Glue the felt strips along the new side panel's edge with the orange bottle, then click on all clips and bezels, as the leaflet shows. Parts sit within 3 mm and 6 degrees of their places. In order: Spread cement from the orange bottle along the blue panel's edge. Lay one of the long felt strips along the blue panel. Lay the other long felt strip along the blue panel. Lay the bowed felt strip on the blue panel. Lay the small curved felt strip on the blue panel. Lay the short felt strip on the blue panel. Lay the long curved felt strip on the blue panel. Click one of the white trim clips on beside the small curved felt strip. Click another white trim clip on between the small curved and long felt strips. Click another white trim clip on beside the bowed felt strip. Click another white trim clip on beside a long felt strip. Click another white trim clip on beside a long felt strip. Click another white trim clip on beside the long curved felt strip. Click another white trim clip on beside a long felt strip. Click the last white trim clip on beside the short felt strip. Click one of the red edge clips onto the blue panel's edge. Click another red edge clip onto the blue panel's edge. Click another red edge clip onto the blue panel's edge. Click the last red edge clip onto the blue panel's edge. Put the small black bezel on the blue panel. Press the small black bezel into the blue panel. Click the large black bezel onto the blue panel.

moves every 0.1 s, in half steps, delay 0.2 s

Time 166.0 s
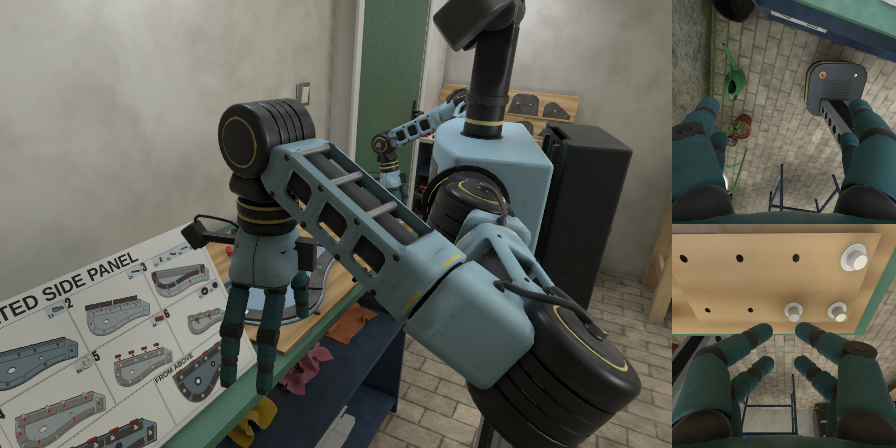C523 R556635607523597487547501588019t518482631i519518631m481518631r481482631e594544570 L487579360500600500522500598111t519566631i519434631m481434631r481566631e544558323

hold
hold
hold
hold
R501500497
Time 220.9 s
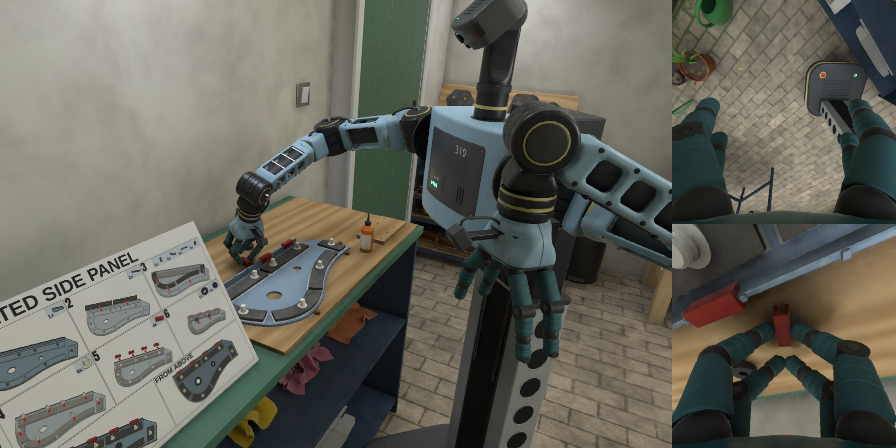C523 R444646543478594526423500437012t519485631i519513631m481508631r481494632e503572585 L556579376500600500471500596111t519566631i519434631m481434631r481566631e624558372

R504460494498510500500t500520490i500470482m500471481r500530479
R506448484496526500500r500529480
R509452468494554498500
R513466450494580496500
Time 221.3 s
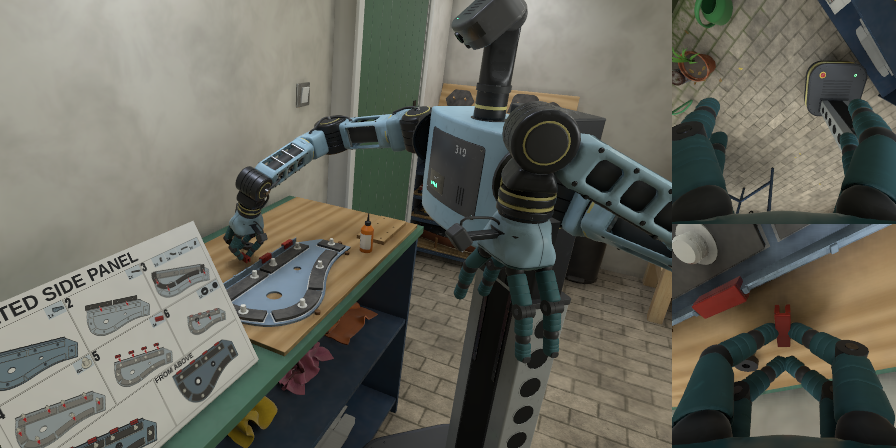C523 R444641543479594526420499439006t519488630i519511630m481506630r481496630e503571586 L556579376500600500471500596111t519566631i519434631m481434631r481566631e624558372

R517480436494598496500
R518488432498606496500
R518494434502604498500
R517498440506596498500
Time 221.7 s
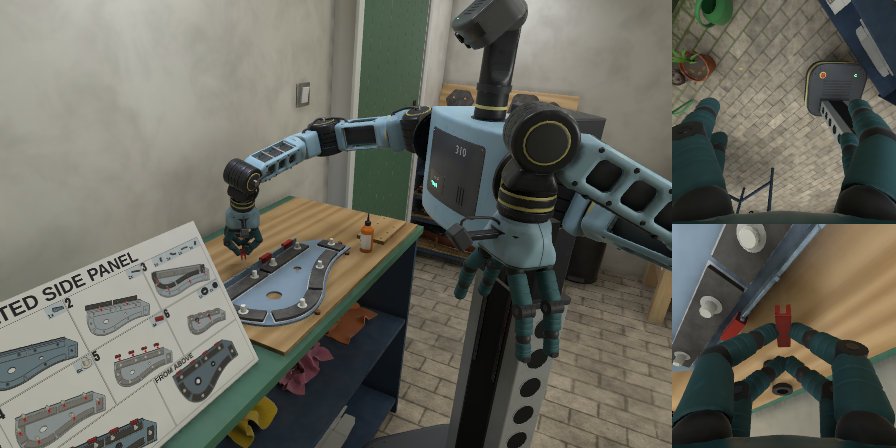C523 R447636534494596529401499483006t519489630i519511630m481506630r481496630e498571579 L556579376500600500471500596111t519566631i519434631m481434631r481566631e624558372

R515502452508578500500
R511506464508558500500
R508506480506534500500
hold
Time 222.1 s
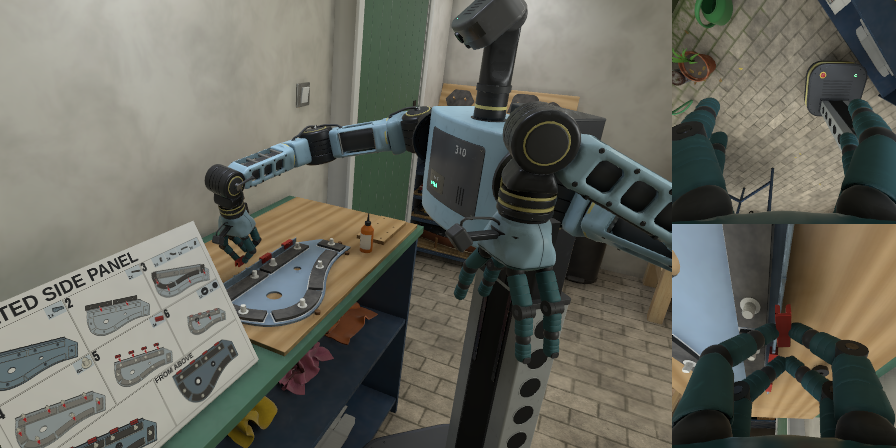C523 R450635524513594530407500538006t519489630i519511630m481506630r481496630e493574565 L556579376500600500471500596111t519566631i519434631m481434631r481566631e624558372

hold
R502498502
hold
R500500502
R500508502498502500500
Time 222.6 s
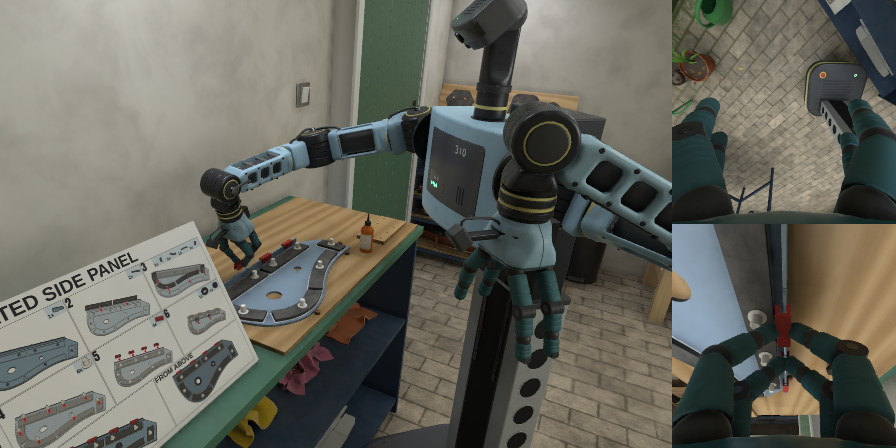C523 R450636522516594531412500547006t519489630i519511630m481506630r481496630e493575561 L556579376500600500471500596111t519566631i519434631m481434631r481566631e624558372

R500518502498504500500
R500524502
R500526502
R500524502
